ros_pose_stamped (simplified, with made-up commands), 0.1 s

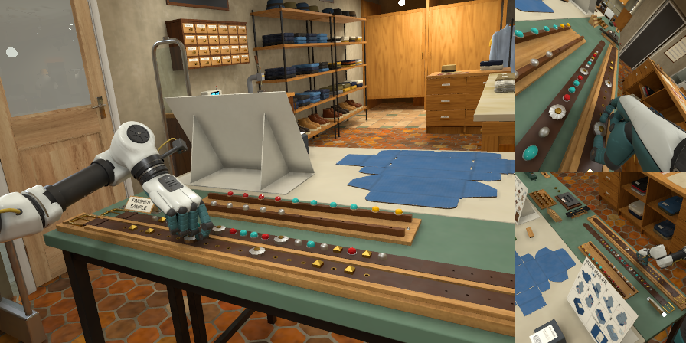R 398 -474 22, 0 -4 -100, -11 -99 4, 14, tips 16 27 107, 18 66 108, 7 45 63, -10 43 56, -22 42 51. Base. Camera -116 -975 343, 81 52 -27, 52 -85 -10
pose: {position: {x: 0.3979, y: -0.4744, z: 0.0217}, orientation: {x: 0.998, y: -0.053, z: -0.001, w: 0.021}}
gripper: {position: 0.0139}
thumb: {thumb_x: 0.0157, thumb_y: 0.0269, thumb_z: 0.1067}
index: {index_x: 0.0183, index_y: 0.0661, index_z: 0.1082}
middle: {middle_x: 0.0067, middle_y: 0.0454, middle_z: 0.0629}
ring: {ring_x: -0.0100, ring_y: 0.0426, ring_z: 0.0561}
little: {little_x: -0.0217, little_y: 0.0416, little_z: 0.0512}
base: {forward: 0.0000, left: 0.0000, turn_left: 0.000}

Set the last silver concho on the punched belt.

pose: {position: {x: 0.3973, y: -0.4767, z: 0.0204}, orientation: {x: 0.983, y: 0.181, z: 0.005, w: 0.025}}
gripper: {position: 0.0203}
thumb: {thumb_x: 0.0148, thumb_y: 0.0233, thumb_z: 0.1068}
index: {index_x: 0.0183, index_y: 0.0706, index_z: 0.1083}
middle: {middle_x: 0.0067, middle_y: 0.0455, middle_z: 0.0629}
ring: {ring_x: -0.0105, ring_y: 0.0421, ring_z: 0.0566}
little: {little_x: -0.0213, little_y: 0.0416, little_z: 0.0512}
